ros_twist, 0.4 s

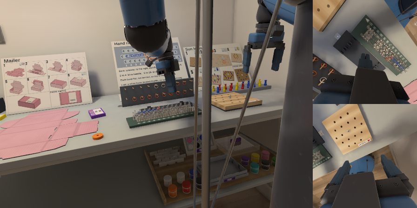R 435 -187 163, 14 0 -99, 0 -100 0, 94. L 501 133 93, -12 -14 -98, -78 63 0, 1. Base. Camera -223 172 250, 96 4 -28, 2 -100 -8

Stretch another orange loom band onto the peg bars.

right_twist: {linear: {x: 0.000, y: 0.000, z: 0.000}, angular: {x: 0.00, y: 0.00, z: 0.00}}
right_gripper: {position: 0.094}
left_twist: {linear: {x: -0.048, y: 0.041, z: -0.003}, angular: {x: -0.05, y: 0.04, z: 0.00}}
left_gripper: {position: 0.005}
cmd_vel: {linear: {x: 0.000, y: 0.000}, angular: {z: 0.000}}
